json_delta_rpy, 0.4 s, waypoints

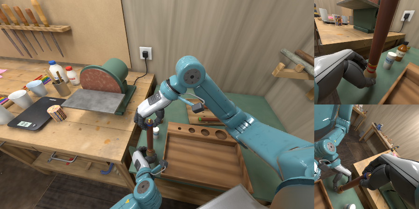R 386 -107 244, 5 4 -100, 16 99 4, 17, tips 14 30 124, 21 61 125, 4 63 125. L 395 -98 29, 45 -60 -67, -80 -60 0, 33, tips 15 -20 124, 21 -68 126, 4 -69 125. Base. Head -22 44. Camera 133 -31 599, 67 -27 -69, -38 -93 0

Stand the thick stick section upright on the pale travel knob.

{"right": {"position": {"x": 0.0, "y": 0.0, "z": -3.0}, "grip": 0.02, "thumb": {"thumb_x": 2.5, "thumb_y": 19.2, "thumb_z": -6.3}, "index": {"index_x": -0.8, "index_y": -13.2, "index_z": -4.8}, "middle": {"middle_x": 0.4, "middle_y": -8.1, "middle_z": -3.5}}, "left": {"position": {"x": 0.0, "y": -0.2, "z": -1.8}, "rotation": {"roll": 0.2, "pitch": 0.0, "yaw": 0.0}, "grip": 0.19, "thumb": {"thumb_x": 1.2, "thumb_y": -29.9, "thumb_z": -9.0}, "index": {"index_x": -1.0, "index_y": 19.7, "index_z": -6.2}, "middle": {"middle_x": -0.4, "middle_y": 9.7, "middle_z": -3.5}}, "base": {"forward": 0.0, "left": 0.2, "turn_left": 0.0}}
